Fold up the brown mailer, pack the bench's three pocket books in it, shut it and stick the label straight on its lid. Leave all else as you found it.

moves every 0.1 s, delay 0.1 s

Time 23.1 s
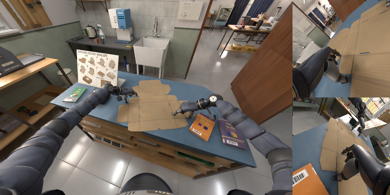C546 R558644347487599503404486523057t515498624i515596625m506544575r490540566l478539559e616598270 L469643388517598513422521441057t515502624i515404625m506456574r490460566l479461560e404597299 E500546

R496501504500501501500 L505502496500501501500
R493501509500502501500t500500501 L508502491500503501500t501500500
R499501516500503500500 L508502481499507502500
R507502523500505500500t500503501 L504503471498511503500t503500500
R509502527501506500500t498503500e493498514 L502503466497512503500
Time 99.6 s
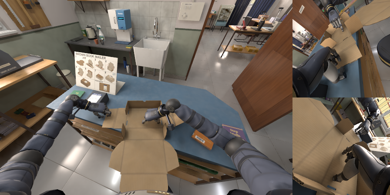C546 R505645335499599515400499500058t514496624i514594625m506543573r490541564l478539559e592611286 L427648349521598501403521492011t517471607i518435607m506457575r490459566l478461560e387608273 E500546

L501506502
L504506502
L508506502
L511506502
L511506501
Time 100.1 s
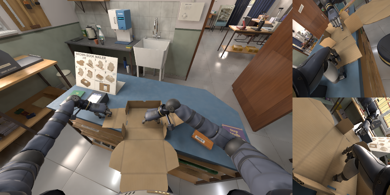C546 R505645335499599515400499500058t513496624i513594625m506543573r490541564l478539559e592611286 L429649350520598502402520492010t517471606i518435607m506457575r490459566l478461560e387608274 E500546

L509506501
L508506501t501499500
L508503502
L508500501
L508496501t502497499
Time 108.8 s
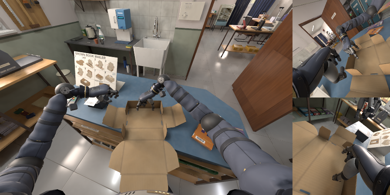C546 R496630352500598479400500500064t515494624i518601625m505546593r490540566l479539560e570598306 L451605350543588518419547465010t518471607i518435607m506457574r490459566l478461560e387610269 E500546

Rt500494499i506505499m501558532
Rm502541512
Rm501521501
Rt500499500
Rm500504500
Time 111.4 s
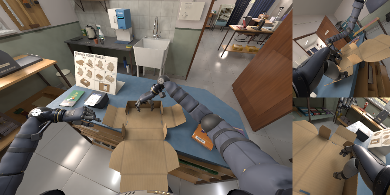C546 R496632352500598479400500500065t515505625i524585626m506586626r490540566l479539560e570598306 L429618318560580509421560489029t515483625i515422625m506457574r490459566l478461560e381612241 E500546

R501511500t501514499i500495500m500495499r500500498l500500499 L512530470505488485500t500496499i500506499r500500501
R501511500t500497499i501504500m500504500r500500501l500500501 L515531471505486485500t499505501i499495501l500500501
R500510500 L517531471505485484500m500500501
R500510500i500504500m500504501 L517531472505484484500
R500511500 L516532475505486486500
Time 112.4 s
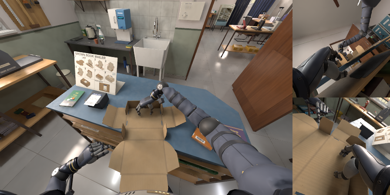C546 R496642352500598479400500500062t515509624i524585625m506586625r490540566l479539560e569602304 L445648295576544548463590477026t515481624i515425626m506456574r490459566l478461560e420625201 E500546

R500506500 L521509500e503501499
R501506500 L525502500e498497496
R501509500m500501500 L526498500e495495494
R501511500499500499500 L524497501e495496495
L515498501e497498497
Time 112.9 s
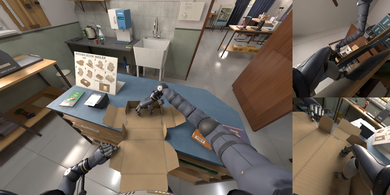C546 R496644352499598480400499500061t515508624i524585625m507584624r490540566l479539560e568603304 L457651296576544547462590477026t515481624i515425626m506456574r490459566l478461560e421624200 E500546

Rm499502502 Le499499499
Rt500500501
Rm499503503
hold
Lm500501500
Rm498504503 L500500501
Rt499500500m498505503 L500499500
hold
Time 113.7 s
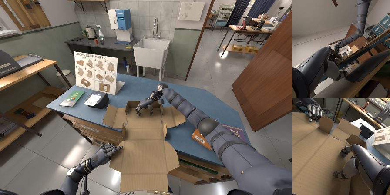C546 R495644352499598480400499500061t515508625i524585625m507584625r490540566l479539560e568603304 L459651296576544547462590477026t515481624i515425626m506457575r490459566l478461560e420624199 E500546

Rm498506502
hold
Rm498507502
L501495502499500499500
L502484503498501499500
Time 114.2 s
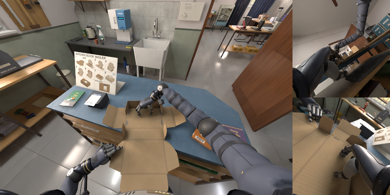C546 R495644352498598480400498500061t515508625i524585625m506584625r490540566l479539560e568603304 L459650295576544547463590477026t515481625i515425626m506457574r490459566l478461560e420623199 E500546

Rm498508502 L501476505496501499500
Rt500500499 L500474506494502499500
L499474507493502499500
L499474508492502499500e481493501
Rm499508502 L499475510491501499500e478494504
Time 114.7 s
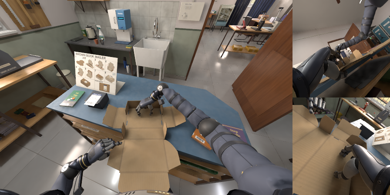C546 R495644352498598480400498500061t515508624i524585625m506585625r490540566l479539560e568603304 L460637297578547541463588470026t515482625i515425626m506457574r490459566l478461560e415621197 E500546

Rt500500501 L499477514489502498500
Rm499509503 L499477517487502498500
L499478520486501498500
Rt500499500 L500480522484501499500t500495499
L501482523481501499500t499494499
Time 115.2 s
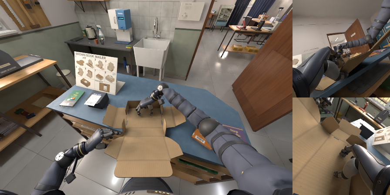C546 R496644353498598480400498500061t515509625i524585625m506585625r490540566l479539560e568603304 L460625304581553526464579451030t516486625i515425626m506457574r490459566l478461560e402618204 E500546

Rm498509502 L501485526479501498500t499493499
Rm498510502 L501488528478501497500t498492499e462484541
Rt500499500 L501491529477502495500e468484544
L501493530477502493500t498492500
Rt500498500 L502496531477502492500
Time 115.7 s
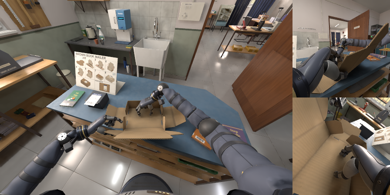C546 R496644353498598480400498500061t515509624i524585625m506585625r490540566l479539560e568603304 L461618316584554501465556425027t515483624i515425626m506457574r490459566l478461560e382611225 E500546

L502499531477503491500t499493500
Rm499511502 L503503529477503490500t499494499
L505508527476503490500
L505512521481499493500
L503514512490492497500
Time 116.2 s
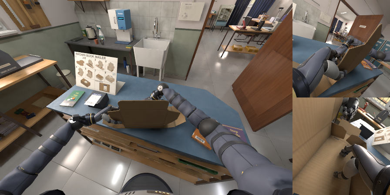C546 R496644353498598480400498500062t515508624i524585625m506585625r490540566l479539560e568603304 L463618330591534477467525409023t515479624i515425626m506457574r490459566l478461560e381611245 E500546

L502515503500485502500t499498500
Rm498511502 L502515497508481505500
L503515497508483507500t499499500e497498476
L505515501502489506500e492492494
L506515506497495505500t499499500m500499500
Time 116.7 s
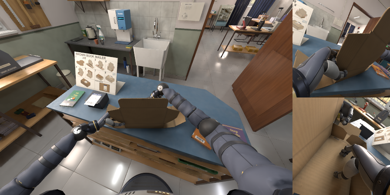C546 R496644353498598480400498500062t515508624i524585625m506585625r490540566l479539560e568603304 L465626331592539502491527404024t515480624i515425626m506457574r490459566l478461560e381612238 E500546

Rm499511502 L507516508494498504500
L506515507493499503500
L503513506492499503500t498496499
L501511505492499502500
L499510505492499502500
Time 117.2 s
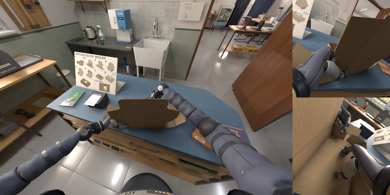C546 R496644353498598480400498500062t515508624i524585625m506586625r490540566l479539560e568603304 L468633332589545500493516401028t515483625i515424626m506456574r490459566l478461560e375605245 E500546

L499511504491499501500
Rt499500500 L499512503491499501500t498495499i500501500e494489513
L499511502493499501500t498495499m500501500
L499509501495500501500t500496499i499505499
Lt501490499i499511498m500500498r500500498l501500498
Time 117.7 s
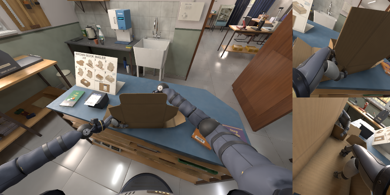C546 R496644353498598480400498500062t515508624i524585625m506586625r490540566l479539560e568603304 L468635334589546498495505400028t515482624i517422626m506457574r490459566l478461560e372599252 E500546

Lt501483497i500518496m500500497r500500497
Lt501480496i500519496m500500497l501500497
Lt501482497i500514498m500500497r500500497
R500505500t500504500i500495500m500500502 Lt501485497i499509499m500500497r500500497l501500497
R500483500t500512500i500488500m500489501 Lt500488498i498505500m500500497r500500497
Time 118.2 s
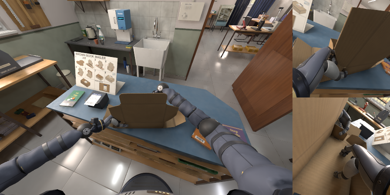C546 R496644353498598480400498500062t515508624i524585625m506586625r490540566l479539560e568603304 L468635334588547497494504400024t516482624i518430624m506456572r490460562l479461556e372599253 E500546

R500459500i500488500m500488500 Lt500491499i498502500m500500497r500500497l500500498
R503445501500501500500t500509500i500495500m500492499 Lt499493499i497500500m500500497r500500497l500500498
R511450499501502503500t500503500i500497500m500495499e518485505 Lt499494499i498499500m500500497r499499498l500499499
R528466498504505509500t500499500i500499500m500499500 Lt499495499i498499500r499498500
R545480497506508514500t501512498i499492499m500492498r500500499l500500499 Lm500501499r500499501l500499501
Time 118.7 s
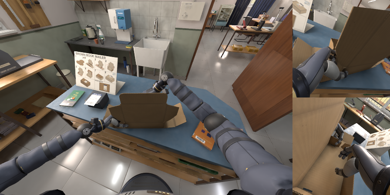C546 R499622351495598482400496502038t515520625i524573625m506574625r490540566l479539560e573597306 L468635333588547497494504400027t517483624i518426625m507455568r490459558l479460553e372599252 E500546

R557492494508511518500t500501500i500499500m500499500r500500501l501500500 Lt498492499i498504499
R562497493509512520500t500510498i500495499m500495499r500500499l500500499 Lt498488499i498509499m500500499r500499499l500499500
R563500493509512521500t499496501i501503501m500502501r500500501l501500500 Lt499485498i499511498m500500497r499499498l500499498
R563500494509512521500i500503500 Lt499486498
R563501494509512521500l500500501 Lt499488498i498507499m500500497r500499498l500499498
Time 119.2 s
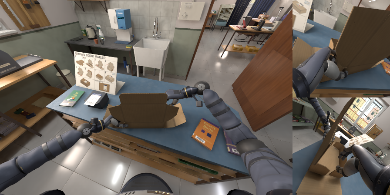C546 R529618348460592502410460519029t515526624i524570625m506570625r490540566l479539559e601606282 L468635333588547497494504400026t517483625i518429625m507455566r490458558l478459553e372599252 E500546

R563502493509512520500i500501500 Lt499490499i498503500m500500497r500499498
R561507493507510516500 Lt499492499i498502500
R559512494505507511500 Lt499493499i498501500m499500500r500500501l501501501
R557519494502503506500 Lt499494499i498501500m499500502r500501502
R551522494501501502500 Lt498495499i498501500m500500503r500501503l501501502
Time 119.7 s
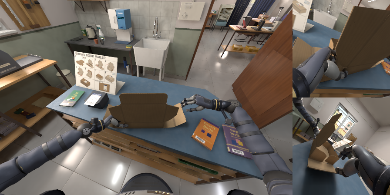C546 R560619345438575522429434525034t514522625i524572625m506572626r490540567l479539560e611611255 L468635333588547497494504400027t517483625i518426625m507456564r490457557l478459552e372599252 E500546

R531515497 Lt498494499i498503500m500500503
Lt499492499i499506499m500500502
Lt499489499i499510499m500499500r500500498l500500499
Lt499488498i499511498m500499499l500499498
Li498509499m500499498r500499498
